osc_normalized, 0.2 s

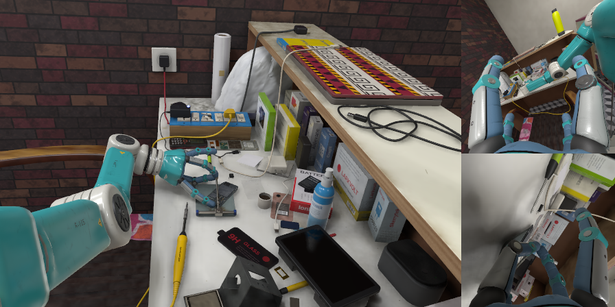R 588 -537 38, 0 -95 -30, -34 -28 90, 0, tips 0 -5 121, 75 0 121, 0 5 122, -80 0 120. L 335 64 327, 8 -99 -7, -95 -10 30, 126, tips 0 73 123, 73 0 123, 0 -73 123, -73 0 123. Camera -131 -443 528, 85 -16 -51, -14 -99 7

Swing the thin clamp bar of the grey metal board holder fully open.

[-0.003, -0.003, 0.007, -0.012, -0.021, -0.025, 1.00, 0.000, 0.000, 0.000, 0.000, 0.000, 0.000, 0.000, 0.000, 0.000, 0.000, 0.000, 0.000, 0.000, 0.000, 0.000, 0.000, 0.000, 0.000, -1.00, 0.000, 0.000, 0.000, 0.000, 0.000, 0.000, 0.000, 0.000, 0.000, 0.000, 0.000, 0.000]
